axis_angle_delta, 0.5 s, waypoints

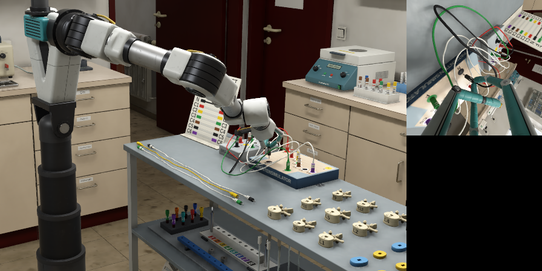R 657 -312 102, 64 45 -62, 58 25 78, 32, tips 0 53 154, 6 1 198, -7 3 197. Base. Camera -838 -1829 763, 60 75 -28, 79 -62 2

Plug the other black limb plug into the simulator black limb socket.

position: 0.3 0.0 -1.0; rotation: 0.93 0.37 0.02 2.4; gripper: 1.7; index: -1.1 -0.1 -0.4; middle: 1.0 -0.2 -0.3
